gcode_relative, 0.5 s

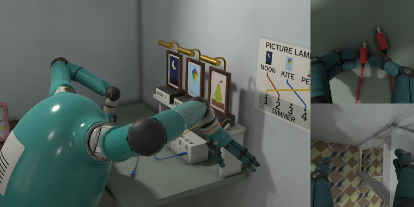R 422 -452 194, 47 -31 -83, 5 -93 38, 126, tips 0 -75 146, 12 74 147, -12 74 147. L 301 336 1, -19 11 -98, 69 72 -6, 22, tips 0 20 129, 12 -19 130, -12 -19 130. Base. Camera -393 -1298 822, 48 81 -34, 86 -52 0

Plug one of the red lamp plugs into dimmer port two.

T2 G91 G1 X0.6 Y0.1 Z0.1 A0.0 B0.0 C0.0 S11.2
T2 M100 (thumb) 0.0 -5.5 -0.1
T2 M100 (index) 0.0 8.1 0.1
T2 M100 (middle) 0.0 6.6 0.4
